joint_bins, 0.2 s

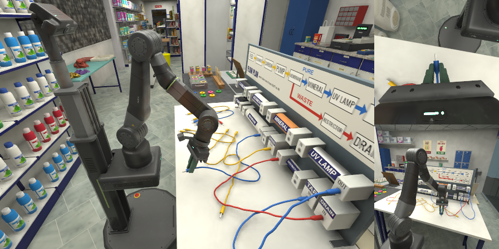R joints 21 26 104 -13 67 151, 333 -220 84, -34 -9 -94, -26 97 0, 12. Torso joints 387. Base. Camera 305 -789 635, 4 86 -51, 100 -7 -5

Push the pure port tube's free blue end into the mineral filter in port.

117 122 116 117 139 95 1 128 128 128 128
